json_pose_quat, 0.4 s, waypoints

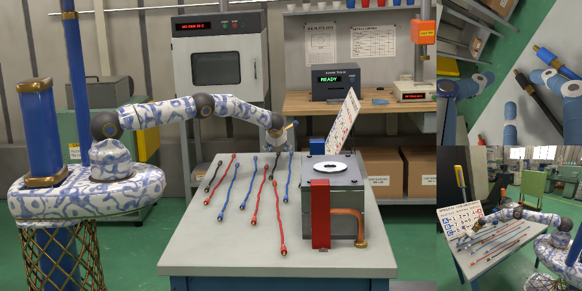R 646 510 895, 8 82 -57, -5 -56 -83, 52, tips 0 -30 147, 31 21 148, -29 19 148. Base. Camera 529 -1839 1525, -6 97 -26, 100 4 -6
{"arm": {"position": [0.646, 0.510, 0.895], "rotation": [0.466, -0.884, 0.041, -0.022], "gripper": 0.052, "thumb": [0.000, -0.030, 0.147], "index": [0.031, 0.021, 0.148], "middle": [-0.029, 0.019, 0.148]}, "base": [0.000, 0.000, 0.000]}

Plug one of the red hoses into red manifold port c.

{"arm": {"position": [0.646, 0.510, 0.901], "rotation": [0.470, -0.881, 0.046, -0.020], "gripper": 0.044, "index": [0.026, 0.015, 0.147], "middle": [-0.026, 0.015, 0.147]}}
